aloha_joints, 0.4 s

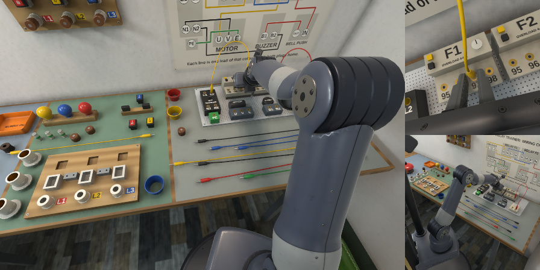R joints -21 39 72 6 29 -8, 669 240 62, 59 27 -76, 42 -91 0, 17. Torso joints 327. Base. Head 20 52. Camera 12 180 545, 58 21 -79, 34 -94 0
[-0.358, 0.684, 1.258, 0.099, 0.498, -0.141, 0.15, 0.327, 0.000, 0.000, 0.000, 0.347, 0.908]

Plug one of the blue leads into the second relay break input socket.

[-0.357, 0.650, 1.275, 0.098, 0.516, -0.140, 0.15, 0.327, 0.000, 0.000, 0.000, 0.347, 0.908]
